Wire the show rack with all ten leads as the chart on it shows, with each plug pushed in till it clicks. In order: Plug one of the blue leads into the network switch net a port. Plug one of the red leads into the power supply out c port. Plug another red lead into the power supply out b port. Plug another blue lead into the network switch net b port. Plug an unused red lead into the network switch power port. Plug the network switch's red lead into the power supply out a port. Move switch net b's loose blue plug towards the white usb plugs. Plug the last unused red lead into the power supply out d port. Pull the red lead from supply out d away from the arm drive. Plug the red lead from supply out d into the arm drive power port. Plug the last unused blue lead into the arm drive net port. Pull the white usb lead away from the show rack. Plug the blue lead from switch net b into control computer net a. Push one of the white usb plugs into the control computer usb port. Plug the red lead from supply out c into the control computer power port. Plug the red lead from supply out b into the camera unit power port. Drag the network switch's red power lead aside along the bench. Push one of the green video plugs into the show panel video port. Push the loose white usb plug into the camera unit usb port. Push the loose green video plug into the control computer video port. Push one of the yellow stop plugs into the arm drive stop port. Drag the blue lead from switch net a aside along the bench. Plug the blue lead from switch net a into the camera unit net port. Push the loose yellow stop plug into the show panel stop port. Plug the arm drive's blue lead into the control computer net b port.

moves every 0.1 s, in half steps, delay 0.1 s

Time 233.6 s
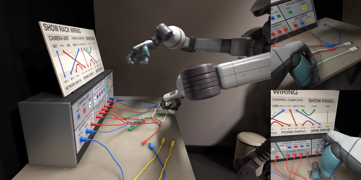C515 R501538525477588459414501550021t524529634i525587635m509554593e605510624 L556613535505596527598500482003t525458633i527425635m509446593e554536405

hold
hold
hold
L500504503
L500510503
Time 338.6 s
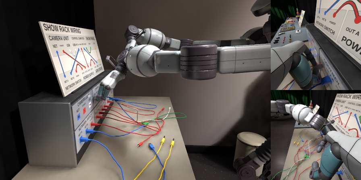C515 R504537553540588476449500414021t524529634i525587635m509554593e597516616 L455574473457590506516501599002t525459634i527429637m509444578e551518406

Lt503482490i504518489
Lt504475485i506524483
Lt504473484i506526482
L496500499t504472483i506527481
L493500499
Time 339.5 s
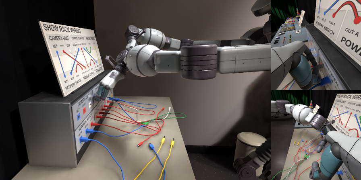C515 R505537553540588476449500414021t524529634i525587635m509554593e597516616 L454574472457590506516501599002t524459634i527429637m509444578e551518407

L481502505e497492513
L481504505t505473484
L479504507
L478504505
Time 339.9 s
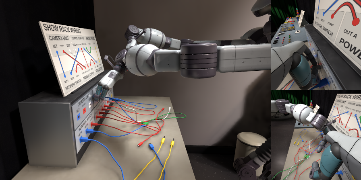C515 R505537553540588476449500414021t524529634i525587635m509554593e597516616 L453574472457590506516501599001t522458633i527428637m509444578e551517408

L481506505498502499500
hold
hold
hold
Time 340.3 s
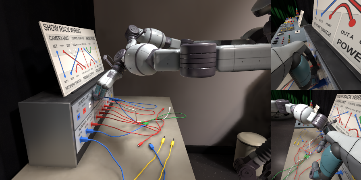C515 R505536553540588476449500414021t524529634i525587635m509554593e597516616 L452573473457590506517501599001t520458633i527428637m509444578e551517409

hold
L493506502t506477487i505525483
L500504500500500500500t503490495i502511494
L506502499504498498500t499500500i499500500
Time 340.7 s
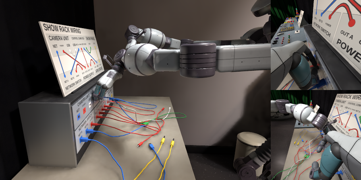C515 R505537553540588476449500414021t524529634i525587635m509554593e597516616 L452573473457590506517501599001t521458633i527429637m509444578e551517409

L511502499508498496500t500501500i500499500
L521500496513496493500
L526500493519494492500t499502500i500498500
L524504496522494492500t500503500i500497500
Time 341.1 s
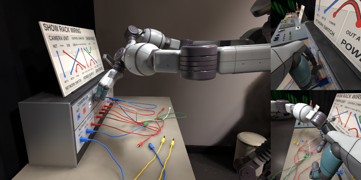C515 R504537553541588476449500414021t524529634i525587635m509554593e597516617 L455574472460591512514492599003t521459633i527428637m509444578e551518405

L518512496523494490500t501506500i499493499m500501505e506510469
L511514499517496491500t502507500i499492498m500502509
L506510499511498496500t503505500m500502509
Lt502501500m500500508
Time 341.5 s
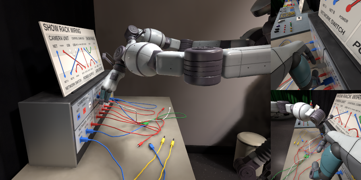C515 R504537553540588476449500414021t524529634i525587635m509554593e597516616 L459576472465590524509478597012t522465633i526420636m509446585e553521399

L500502500501500498500m500499506
L500500500501500498500
hold
L500500500t500498500i500502500m499500501
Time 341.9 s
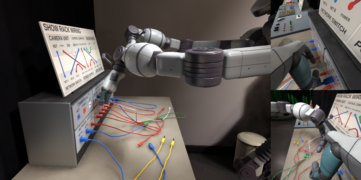C515 R504537553541588476449500414021t524529634i525587635m509554593e597516616 L459576472465590525509476597013t524465633i526418635m509446592e553521398

L501502506t500495500i500505500
Lm500500501
L501502506i501505500
Li501505500
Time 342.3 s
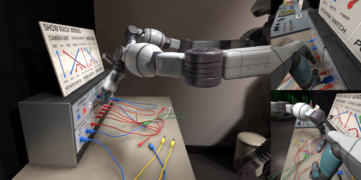C515 R504537553541588476449500414021t524529634i525587635m509554593e597516616 L459576473465590525509476597006t524461633i526423636m508446593e553522399

L500500500i501505500
Lt500498500i500505500
Lt500496500i500505500
Lt500496500i500505500
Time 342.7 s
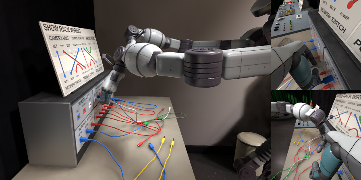C515 R504537553541588476449500414021t524529634i525587635m509554593e597516616 L459576473465590525509476597002t524459633i527428636m509446593e553522399

Lt501496500i501506500
Lt500496500
L497500500t500496500i500501500
L494500501t501493497i501507496m500500499
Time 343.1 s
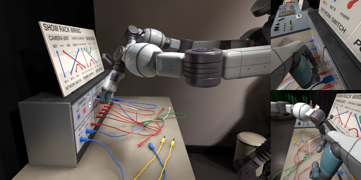C515 R504537553541588476449500414021t524529634i525587635m509554593e597516616 L459576473465590525509476597000t524456634i528433637m509446593e553522399

L492500501t503483491i504517489m500500496
L490500500t505475484i506525482
L489500501t505475484i506526482m500500496
L488502503i506525482m500500496
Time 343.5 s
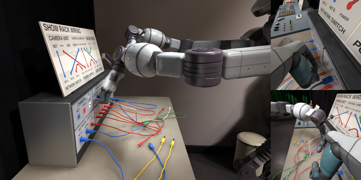C515 R505537553540588476449500414021t524529634i525587635m509554593e597516616 L458576473465590525508476597000t523453632i528434635m509445589e553522399

L486502504m500500496
L483502505500500500500m500500496
L482502504m500500496
L479502504
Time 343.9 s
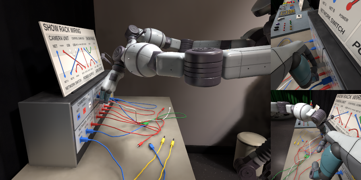C515 R505536553540588476449500414021t524529634i525587635m509554593e597516616 L458576473465590525508476597000t522452632i528434635m509445585e553522400

L479504504501500498500m500500496
L494506501500500500500
L496504502
Lm500499498
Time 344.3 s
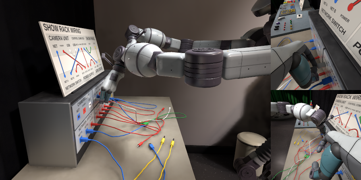C515 R505537553540588476449500414021t524529634i525587635m509554593e597516616 L458576473464590525507476597000t522452632i528435635m509445580e553522400

Lt506478487i505523484
Lt506480489i505521486
Lt505483491i504519488m500500501
L497502500500500500500t505485492i504517490m500500502
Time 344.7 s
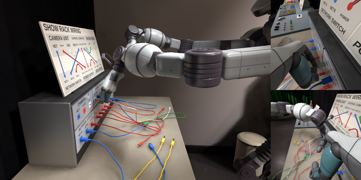C515 R505537553540588476449500414021t524529634i525587635m509554593e597516616 L458576473464590525507476597000t522452632i528435635m509444579e553522400

Lt504487494i503514492m500501503
Lt504490495i503512493m500501503
Lt503492497i502509495m500501503
Lt503495498i501507496m500500503
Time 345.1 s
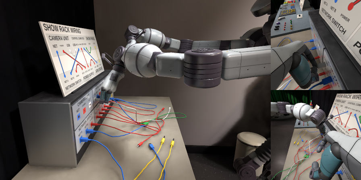C515 R504537553540588476449500414021t524529634i525587635m509554593e597516616 L458576473464590525507476597000t522453633i528435636m509445582e553522399

L500500500500500500500t503497499i501504498m500500504
Lm500500504
Lt502495498i501505497
Li501506497
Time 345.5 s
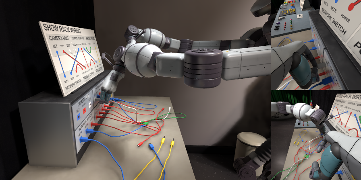C515 R504537553541588476449500414021t524529634i525587635m509554593e597516616 L458576473464590525507476597000t523455633i528435636m509446587e553522399

L500500500
Lt502493497i501507496
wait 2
R501508506500504500500 Lt503492497i502508496
R503518515500510500500 Lt502496498i501503497m500500501
R504534531500522500500 Lt502503499i499493499m500500503
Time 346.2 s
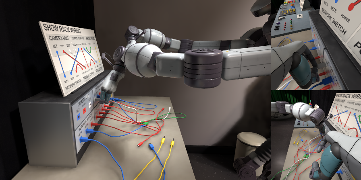C515 R504538554540588476448500415021t524529634i525587635m509554593e597516617 L458576473464590525507476597000t523455633i528435636m509446587e553522399

R504548547500536500500 Lt501507500i498487499m500500505
R507568562497548500500 Lt501508501i498487500
R508578570497554500500e600524567 Lt500500501i499498501
R510582574499556502500e601516562 L498498503500502500500t501500500i500500501
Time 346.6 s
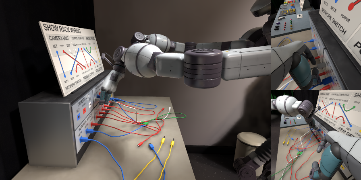C515 R505552566530588464422501437021t524529634i525587635m509554593e614522630 L458576473464590525507476597007t524461634i526422635m509446592e553522399

R509576569499556502500e596512553 L496494502501504498500t500502500i500498500
R508566557499548502500 L503486500500504497500t500505500i499495500
R507554546499538502500 L516474500498506499500t500501500i500499500
R505538529499526502500 L541464512499520502500t500502500i500498500
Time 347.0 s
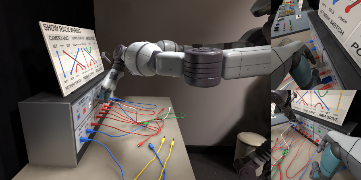C515 R506565577517588456406500465021t524529634i525587635m509554593e628524637 L459574473465590526509476597009t524463634i526421636m509446592e553522399

R504522518502516501500 L566462527498536503500t500504500i499495500e514478444
R502510507 L581486546495550503500t500508500i499491499
R502502501500502500500 L587516564493560505500t500511500i499490499
L587540577495562506500t500511502i499490502
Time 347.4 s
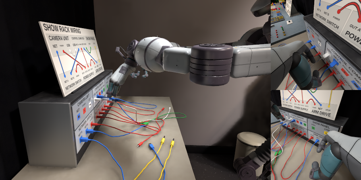C515 R507569580512588455403500474021t524529634i525587635m509554593e634525640 L473569481471590532538479590018t524468633i525415635m509446592e555518390

L583544579496562505500t498511508i497490508e509516476
R499502502 L582546577498562506500t496511514i497493512e508514481
L582544577499564507500t498510515i498493515e507518485
L584546577499564507500t501507512e507524485
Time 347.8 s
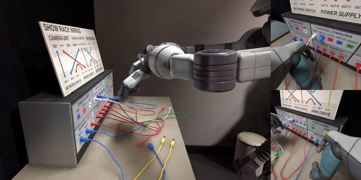C515 R507570581512588454403500475021t524529634i525587635m509554593e634525640 L492578498483590540575485564038t521482644i522402645m509446592e557522385

L583546579501562508500t501502506i499495507e506526489
L582546580502562507500t501500502e505526494
L582546580502564507500t501501501e504526498
L582546580505564507500e503528502
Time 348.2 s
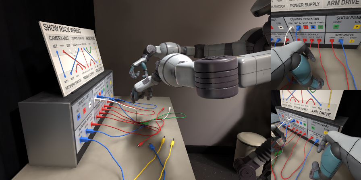C515 R507570581512588455403500475021t524529634i525587635m509554593e634525640 L511588515498590543597491524045t522486653i521396655m509446592e558527384

L580546579507562508500t499502500e501528508
L579544578507562508500e499526514
L578542575506560505500e497522520
L566536565508550503500e496516525
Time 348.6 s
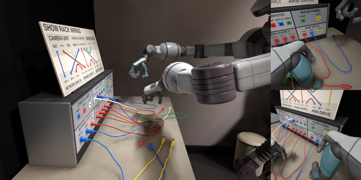C515 R507570580512588455403500475021t524529634i525587635m509554593e634525640 L531598534515589543596497473047t522489653i521396655m509446592e557533388

L550530553506538502500e494512523
L535520536504524501500e495508519
L521512522503514500500
L508504509
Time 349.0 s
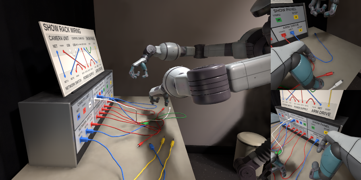C515 R507570581512588455403500475021t524529634i525587635m509554593e634525640 L539603541522588541589499455047t522489653i521396655m509446592e556534392

hold
L502502501
hold
R500500500
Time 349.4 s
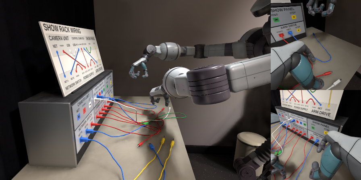C515 R507570580512588455403500475021t524529634i525587635m509554593e634525640 L540603542523588542588499453047t522489653i521396655m509446592e556534393

hold
L500500503502500501500
L501502508502500504500
L504506518502500507500
L506512528503500512500
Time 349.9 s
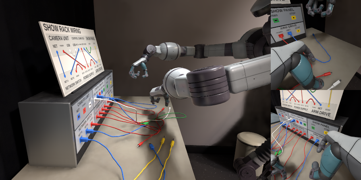C515 R507570580512588455403500475021t524529634i525587635m509554593e634525640 L540603544521588542588501453047t522489653i521396655m509446592e556536393

L507514536503500515500
L507516539506500515500e502536530
L507516539507500513500e505538529
L508522535506500512500
